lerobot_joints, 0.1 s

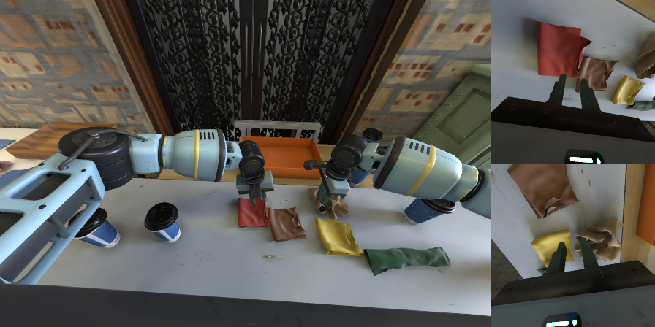R joints 98 46 -91 97 81 -82 -38, 502 -251 139, 0 0 -100, 100 -1 0, 28. L joints 105 12 -104 85 89 -65 78, 484 -25 127, 1 -18 -98, 6 -98 18, 28. Torso joints 460. Base. Head 3 45. Camera 161 4 630, 71 4 -71, 5 -100 0
{"right_j1.pos": 97.8, "right_j2.pos": 46.0, "right_j3.pos": -90.8, "right_j4.pos": 97.0, "right_j5.pos": 80.8, "right_j6.pos": -81.9, "right_j7.pos": -38.0, "right_grip.pos": 25, "left_j1.pos": 105.1, "left_j2.pos": 11.5, "left_j3.pos": -103.9, "left_j4.pos": 85.3, "left_j5.pos": 88.6, "left_j6.pos": -64.6, "left_j7.pos": 77.8, "left_grip.pos": 25, "t1.pos": 460.4, "forward.pos": 0.0, "left.pos": 0.0, "turn_left.pos": 0.0, "pan.pos": 3.1, "tilt.pos": 45.1}

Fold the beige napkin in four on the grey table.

{"right_j1.pos": 97.8, "right_j2.pos": 46.1, "right_j3.pos": -90.8, "right_j4.pos": 97.0, "right_j5.pos": 80.8, "right_j6.pos": -81.8, "right_j7.pos": -38.1, "right_grip.pos": 25, "left_j1.pos": 105.0, "left_j2.pos": 11.3, "left_j3.pos": -103.9, "left_j4.pos": 85.0, "left_j5.pos": 88.7, "left_j6.pos": -64.7, "left_j7.pos": 77.7, "left_grip.pos": 25, "t1.pos": 460.4, "forward.pos": 0.0, "left.pos": -1.5, "turn_left.pos": 0.0, "pan.pos": 3.1, "tilt.pos": 45.0}
